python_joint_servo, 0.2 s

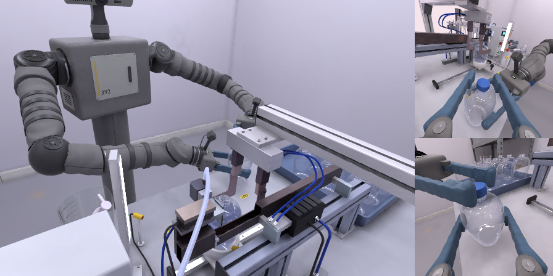R joints 68 19 -95 95 9 -25 -103, 588 182 69, 51 80 -31, 85 -53 0, 89. L joints 41 60 -50 100 -49 39 -87, 588 174 155, 42 -89 -17, -91 -42 0, 44. Camera 1012 -470 564, -60 66 -45, 72 69 5
right.servo_j([1.181, 0.333, -1.658, 1.650, 0.150, -0.435, -1.801])
right.gripper.move(0.089)
left.servo_j([0.710, 1.054, -0.874, 1.753, -0.855, 0.685, -1.521])
left.gripper.move(0.044)

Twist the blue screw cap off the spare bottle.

right.servo_j([1.174, 0.332, -1.655, 1.646, 0.143, -0.432, -1.802])
right.gripper.move(0.082)
left.servo_j([0.710, 1.051, -0.874, 1.747, -0.856, 0.689, -1.526])
left.gripper.move(0.004)
